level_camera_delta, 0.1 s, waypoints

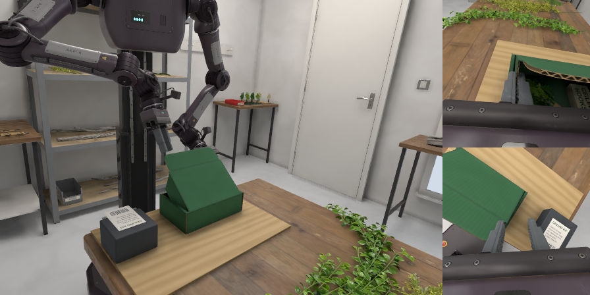R -153 262 828, 37 90 -24, -19 -18 -96, 36. L 20 387 984, 63 41 -66, -71 -5 -70, 2. Base. Camera 517, 2 29 96, 100 -7 0

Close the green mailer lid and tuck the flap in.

R525497512502494508533 L501500500500500500502 B500501500
